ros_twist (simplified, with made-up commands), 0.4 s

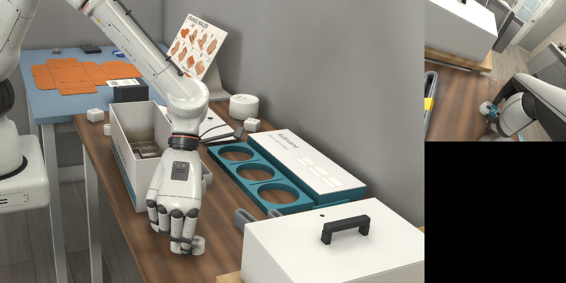R 437 -374 32, 6 13 -99, -47 -87 -14, 12, tips 21 43 176, 22 90 178, 9 61 97, -14 57 86, -30 57 77. Base. Camera 119 -1203 655, 37 84 -41, 92 -38 5

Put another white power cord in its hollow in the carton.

twist: {linear: {x: 0.000, y: 0.004, z: 0.071}, angular: {x: 0.00, y: 0.00, z: 0.00}}
gripper: {position: 0.000}
thumb: {thumb_x: 0.000, thumb_y: 0.000, thumb_z: 0.000}
index: {index_x: 0.000, index_y: 0.000, index_z: 0.000}
middle: {middle_x: 0.000, middle_y: 0.001, middle_z: -0.014}
ring: {ring_x: -0.003, ring_y: 0.003, ring_z: -0.011}
little: {little_x: -0.002, little_y: 0.003, little_z: -0.009}
cmd_vel: {linear: {x: 0.000, y: 0.000}, angular: {z: 0.000}}
